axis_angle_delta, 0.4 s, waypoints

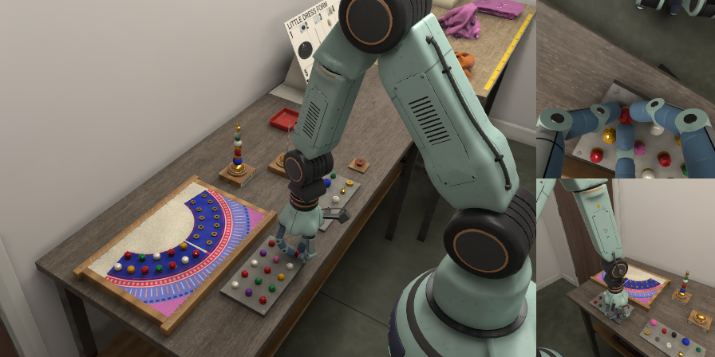R 279 -157 829, -1 0 -100, 36 93 0, 12, tips 0 -14 144, 12 6 144, -12 7 144. Base. Camera 244 612 1646, 11 -77 -62, -98 -18 5

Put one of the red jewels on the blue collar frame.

position: 3.9 0.3 4.6; rotation: -0.01 -0.01 -1.00 7.0; gripper: 0.0; thumb: 0.0 0.2 -0.1; index: -0.4 -0.1 -0.2; middle: 0.4 -0.2 -0.2
base: 0.0 0.0 0.0
